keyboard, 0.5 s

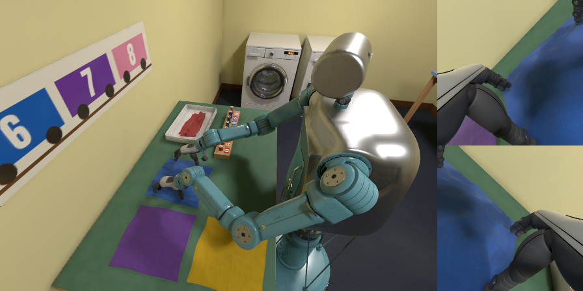R -156 798 777, -13 99 4, -95 -14 28, 96, tips 15 -12 123, 22 106 124, 4 106 125. L -212 797 585, -13 99 4, 95 14 -28, 96, tips 15 12 123, 21 -101 126, 4 -106 126. Base. Camera 818, 0 66 75, 100 -1 0

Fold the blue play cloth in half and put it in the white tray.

R> a6 f1 w2 x12 thumb 1 5 2 index 0 -6 1 middle 0 -4 -1 L> a6 f3 w1 x3 thumb 0 -8 2 index 0 4 2 middle -1 2 0
